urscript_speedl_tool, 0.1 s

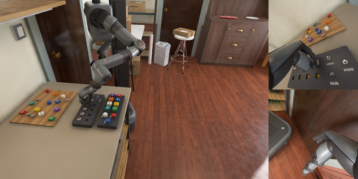R -395 902 1678, 23 97 8, -90 25 -36, 96, tips 17 -13 122, 29 106 123, 6 107 125, -18 107 121. L -281 622 736, -5 100 -3, 97 6 24, 0, tips 16 -38 123, 24 -56 125, 6 -44 75, -13 -40 67. Base. Camera 1468, 0 58 82, 100 -1 0

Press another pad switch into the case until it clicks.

speedl(in_tool([0.000, 0.000, 0.000, 0.00, 0.00, 0.00]), a=5) # right
rq_move(0) # right
set_thumb([0.000, 0.000, 0.000]) # right
set_index([0.000, 0.000, 0.000]) # right
set_middle([0.000, 0.000, 0.000]) # right
set_ring([0.000, 0.000, 0.000]) # right
speedl(in_tool([-0.005, -0.017, -0.076, 0.00, 0.00, 0.00]), a=5) # left
rq_move(255) # left
set_thumb([0.000, 0.000, 0.000]) # left
set_index([0.000, 0.000, 0.000]) # left
set_middle([0.000, 0.000, 0.000]) # left
set_ring([0.000, 0.000, 0.000]) # left
set_base([0.000, 0.000, 0.00])
